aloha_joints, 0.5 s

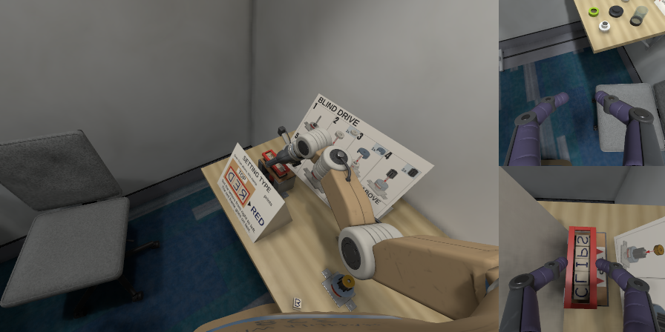R joints 25 -2 8 78 -22 -68 91, 566 -245 123, 55 14 -82, 25 -97 0, 39, tips 0 -28 146, 0 27 146. L joints 32 43 1 65 26 -91 132, 389 744 246, -1 61 -79, 100 1 -1, 37, tips 0 27 146, 0 -27 146. Torso joints 628. Base. Head -15 49. Camera 92 -18 695, 63 -17 -76, -26 -97 0
[0.560, 0.758, 0.017, 1.143, 0.447, -1.582, 2.309, 0.29, 0.000, 0.027, 0.146, 0.000, -0.027, 0.146, 0.437, -0.027, 0.132, 1.354, -0.383, -1.190, 1.581, 0.31, 0.000, -0.028, 0.146, 0.000, 0.027, 0.146, 0.628, 0.000, 0.000, 0.000, -0.261, 0.856]

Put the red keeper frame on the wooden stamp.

[0.560, 0.758, 0.017, 1.142, 0.447, -1.581, 2.309, 0.29, 0.000, 0.026, 0.146, 0.000, -0.026, 0.146, 0.424, -0.016, 0.116, 1.315, -0.363, -1.134, 1.569, 0.18, 0.000, -0.015, 0.143, 0.000, 0.009, 0.141, 0.628, 0.000, 0.000, 0.000, -0.261, 0.856]
